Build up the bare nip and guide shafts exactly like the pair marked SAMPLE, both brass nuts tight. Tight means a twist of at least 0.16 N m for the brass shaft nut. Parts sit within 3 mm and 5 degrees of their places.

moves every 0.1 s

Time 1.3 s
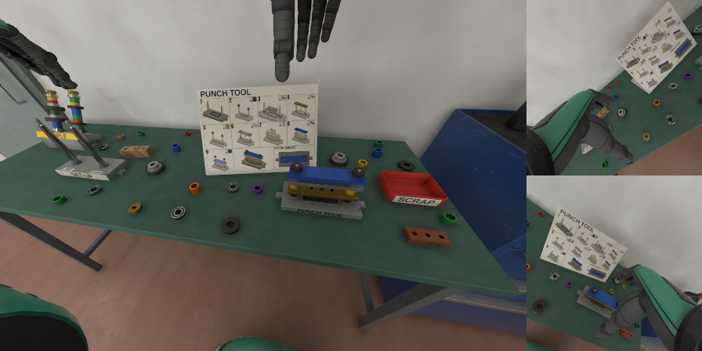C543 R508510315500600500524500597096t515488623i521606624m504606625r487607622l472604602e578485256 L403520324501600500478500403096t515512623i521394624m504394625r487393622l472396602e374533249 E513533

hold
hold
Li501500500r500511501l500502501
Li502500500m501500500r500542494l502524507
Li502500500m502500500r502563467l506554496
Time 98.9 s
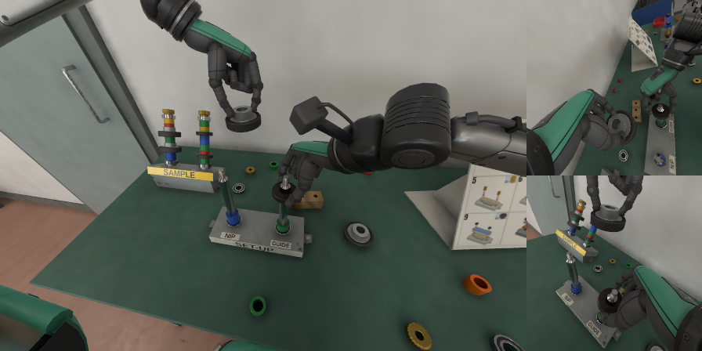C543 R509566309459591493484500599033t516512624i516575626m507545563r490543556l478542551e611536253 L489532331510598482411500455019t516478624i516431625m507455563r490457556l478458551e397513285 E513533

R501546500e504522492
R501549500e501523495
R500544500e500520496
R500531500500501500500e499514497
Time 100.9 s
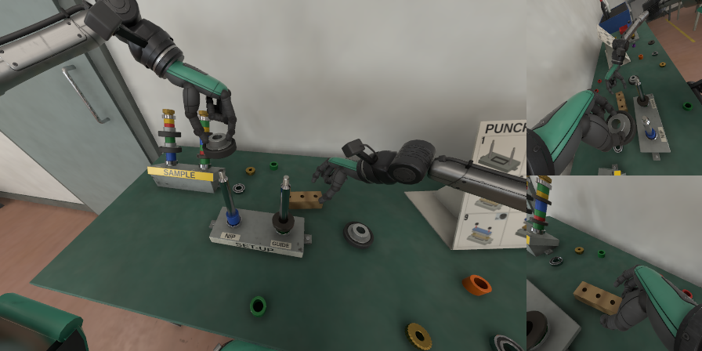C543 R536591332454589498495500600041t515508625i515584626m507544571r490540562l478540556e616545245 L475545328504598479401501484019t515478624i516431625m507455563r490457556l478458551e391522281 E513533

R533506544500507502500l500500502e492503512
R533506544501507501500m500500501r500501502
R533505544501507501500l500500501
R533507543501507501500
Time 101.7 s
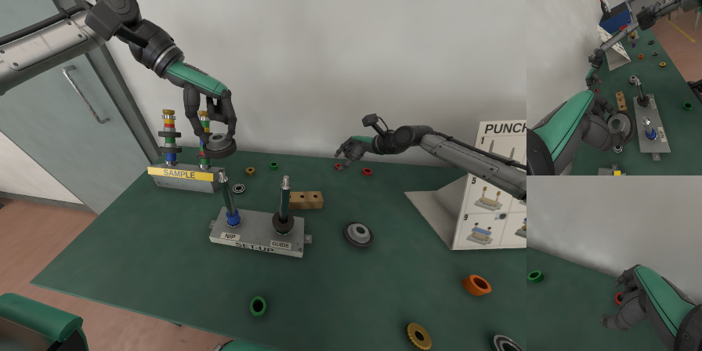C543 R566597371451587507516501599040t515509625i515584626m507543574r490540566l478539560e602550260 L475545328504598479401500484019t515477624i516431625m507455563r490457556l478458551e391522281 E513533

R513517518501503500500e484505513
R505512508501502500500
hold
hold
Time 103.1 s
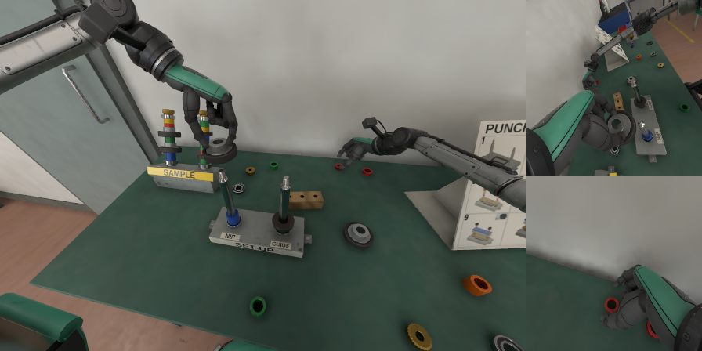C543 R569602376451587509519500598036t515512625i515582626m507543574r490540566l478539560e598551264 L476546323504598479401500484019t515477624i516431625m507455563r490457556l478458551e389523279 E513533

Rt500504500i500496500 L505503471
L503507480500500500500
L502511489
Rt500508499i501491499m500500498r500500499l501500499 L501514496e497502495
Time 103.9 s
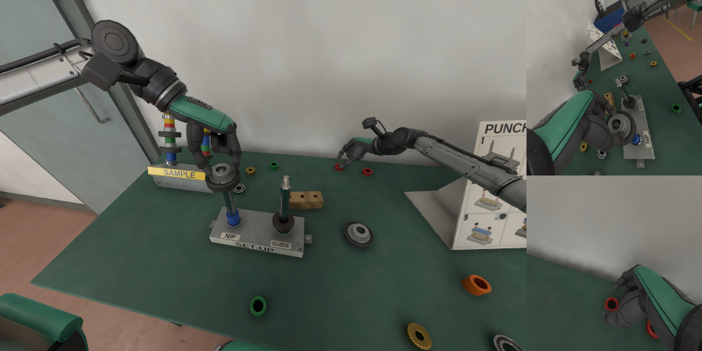C543 R570602376451587509519500598028t515517624i515577626m506543574r490540566l479539560e598551264 L477555314503598479401500484019t516478624i516431625m507455563r490457556l478458551e385525275 E513533

L500511502487500498500
L500511503484500497500
L500515503484500497500
L500529502490500498500
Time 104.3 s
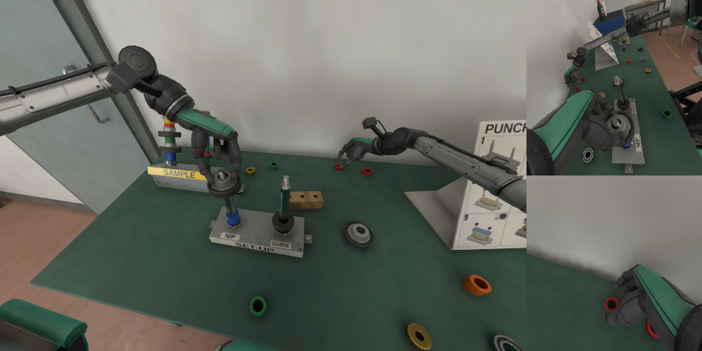C543 R569602376451587509519500598029t515516625i515577626m506543574r490540566l479539560e598551264 L477561314506591460401500485019t516478624i516432625m507455563r490457556l478458551e387527278 E513533

L501543501
L501547500e499509500
L501543500e499507500
L501531500
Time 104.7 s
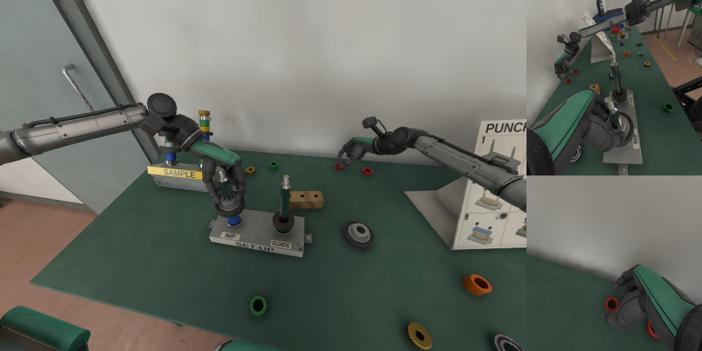C543 R569602376451587509519500598029t515516625i515577626m506543574r490540566l479539560e598551264 L477579314507590457401500484019t516478624i516432625m507455563r490457556l478458551e388531279 E513533

L500518500
L500507500
hold
R500500500
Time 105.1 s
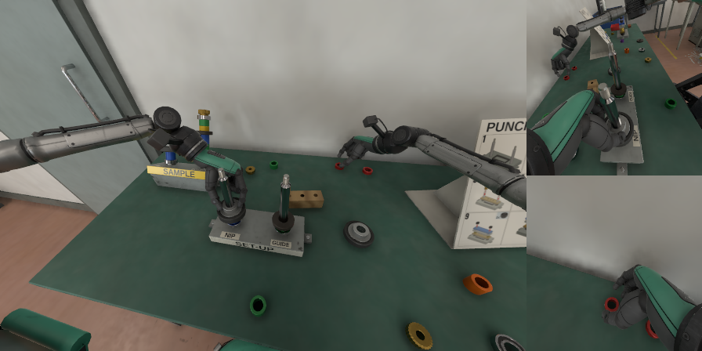C543 R569601376451587509519500598029t515516625i515577626m506543574r490540566l479539560e598551264 L477583314507590457401500484019t516478624i516432625m507455563r490457556l478458551e387532279 E513533

L501501500
hold
hold
R501506500t500506500i500495500 L500501500t499491498i500508498
R503512500 L500500503t500499500i500500501
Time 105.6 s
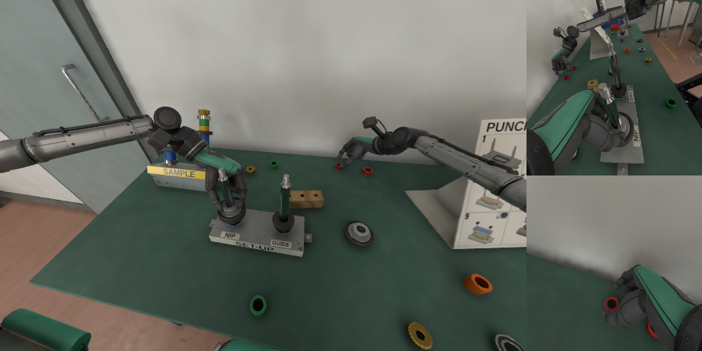C543 R570603376451587509519500598025t515519625i515575626m506543574r490540566l479539560e598551264 L477583315507590457401500484020t516479624i515432625m507455563r490457556l478458551e388532279 E513533

R502514499i500494500 L498496515t500501500i500499500
R501512500t500505500i500494500 L498491530500499500500t500501500i501498500
R500507500t500504500i500494500 L504486540499494500500t499502500
R500502500t500504500i500494500 L511483544499488500500t499505500i500493500m500501504r500502503l501502502
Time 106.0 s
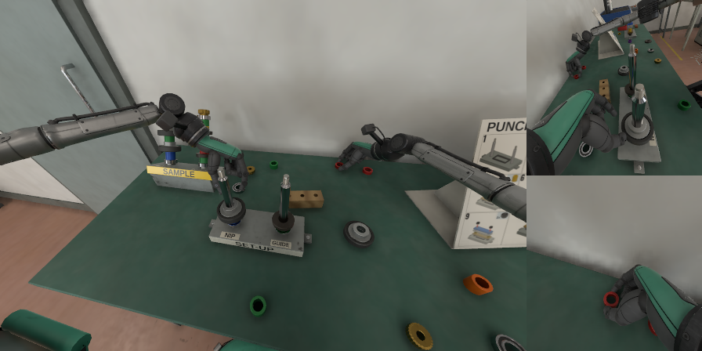C543 R570607375451587509519500598017t515524625i515568626m506543574r490540566l479539560e597553263 L478579327509590457402500479023t516481625i516429625m507455563r490457556l478458551e392531283 E513533

Rt500502500 L518484544499483500500t499504500i499494500m500502507r500501503l500501503e519493518
Rt500506498i500493498r500500499l500500499 L521488543499481499500i499495500m500501509r500502506l501502505e519491516
Rt501513496i502487496m500500497r500500497l500500497 L523498542499480499500r500500504l500500504
Rt501518495i502483495 L523508542499480499500m500499504r500501503l500500502
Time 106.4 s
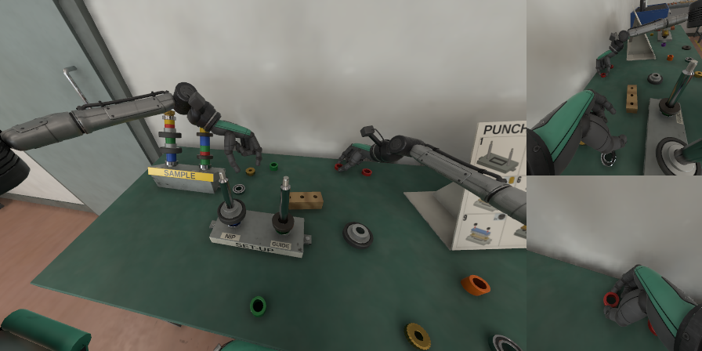C543 R570608376451587509519500598014t515525624i515566625m506543572r490540564l479539558e597554264 L488577346521589459411500454029t516484625i515423625m507457572r490459562l478460556e400530292 E513533

Rm500500497r500500497l501500497 L523519542499480499500r500500502l500500502
R500498500t501518496m500500497r500500497l501501498 L523525542499480499500m500500502r500500502
R499486498i503484495m500500497r500500497l501501498 L523527541500479499500r500500502e526507517
R495474494i503483495m500500497r500500497l500500498 L523526541500479499500r500500502l501500501e528506516
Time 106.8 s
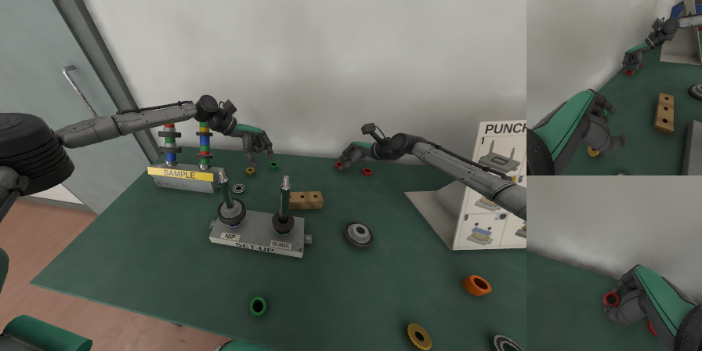C543 R570604375451587509519500598014t515526624i515566626m507544569r490540561l479540555e598553263 L497587363534587465428500431029t516484625i515423625m506457574r490459564l478460558e410533298 E513533

R487468483500498500500 L523524541500480499500e531507515
R479469472500495500500m500500497r500501497l500500498 L522523539500481499500r500501501l500500501e533510514
R474470465500494500500 L517524529500485499500r500501501l500501501e527510509
R471471463500494500500m500500497r500501498l500501498 L510524518500490500500
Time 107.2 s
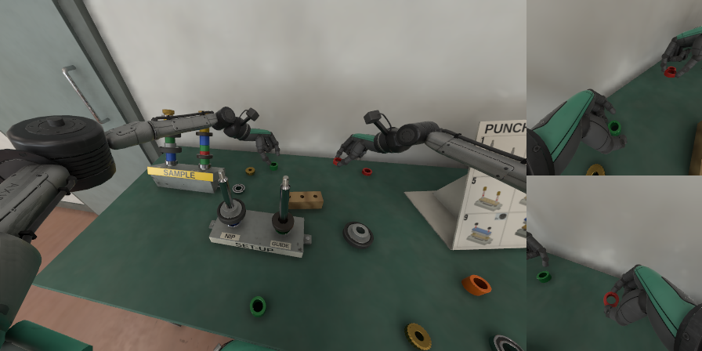C543 R561592364451587507513499599014t515526624i515566626m507544565r490541558l479540553e607547256 L506597378542586472446499416029t516484625i515423625m506457574r490460566l478461559e423537304 E513533

R470471462499494500500 L504515508501494500500
R469472462499494500500t502517495m500501498r499501499
R470471462500493500500e513487485
R470472462500493501500m500501499r500501499l500501499 L499500500
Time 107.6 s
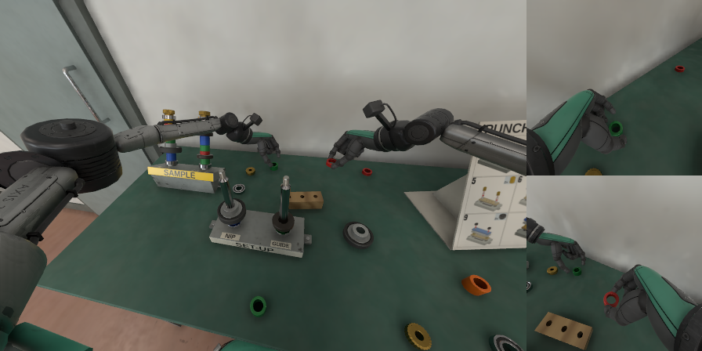C543 R548580348451587503505499600014t515526624i515566626m507545563r490541557l478541552e613542249 L506600379543587474449500414029t516484625i515423625m506457574r490460566l478461559e426538304 E513533

R471471462499494501500
R470471463499494500500
R470472463499494500500r500501499
R470471463499494500500
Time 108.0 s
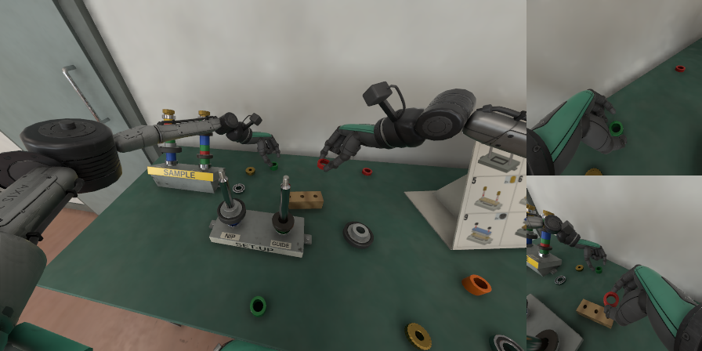C543 R536568333450587499497500600014t515526624i515566626m507545563r490542556l478542551e616538245 L506600379543587475449500414029t516484625i515423625m506457574r490460566l478461559e425538304 E513533

R470471462499493500500e503487496
R471472462500493500500e501486498
R471472463500494500500e500487500
R471473465500494500500e498488503
